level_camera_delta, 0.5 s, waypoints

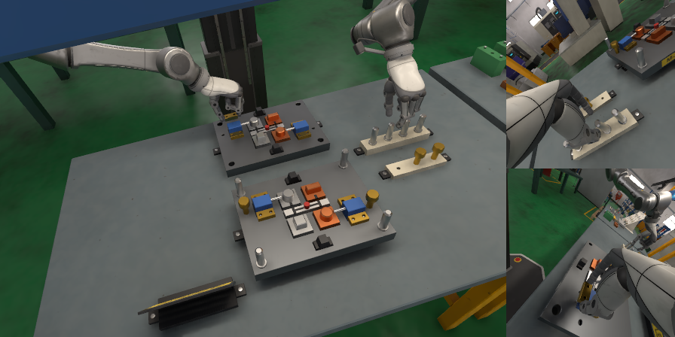R -127 563 735, 3 100 0, 97 -3 23, 23, tips 13 20 134, 18 69 136, 7 48 68, -11 47 60. L 310 543 632, 1 100 0, -26 0 96, 18, tips 15 -27 134, 17 -75 135, 7 -47 80, -11 -43 71. Base. Camera 643, -8 74 67, 99 11 0

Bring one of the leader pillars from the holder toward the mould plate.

R502517500499503500485t506537489i505467485m500500500r500499500 L500526500500500501489t501493500i500509500m500500499r500500500 B500500500
